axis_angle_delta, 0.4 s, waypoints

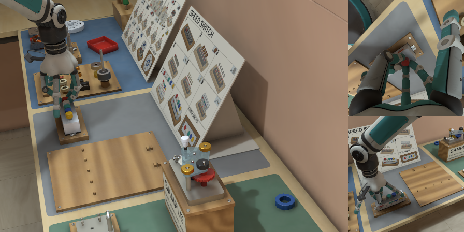R 513 481 872, 0 0 -100, 100 -8 0, 15, tips 0 -16 146, 103 -33 138, 8 12 146, -9 13 146, -104 -34 137. Camera 335 -1027 1642, 28 82 -50, 93 -35 -6

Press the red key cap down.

position: -0.1 0.0 0.2; rotation: -0.87 0.44 0.24 0.4; gripper: 0.1; thumb: 0.0 0.8 -0.4; index: -0.4 0.2 0.3; middle: -0.4 -0.7 -0.4; ring: 0.5 -0.7 -0.4; little: 0.3 0.1 0.2
